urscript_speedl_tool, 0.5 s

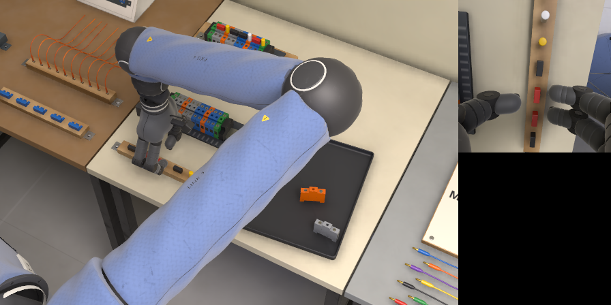R -178 1312 973, 1 100 0, -47 1 -88, 31, tips 0 -28 158, 15 26 160, -15 26 161. Base. Camera 2181, -2 80 60, 100 2 0

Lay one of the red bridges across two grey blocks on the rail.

speedl(in_tool([-0.005, 0.009, 0.019, -0.01, 0.02, 0.02]), a=5)
rq_move(212)
set_thumb([0.000, 0.008, 0.000])
set_index([0.000, -0.008, 0.000])
set_middle([0.000, -0.011, -0.002])
set_base([0.000, 0.000, 0.000])
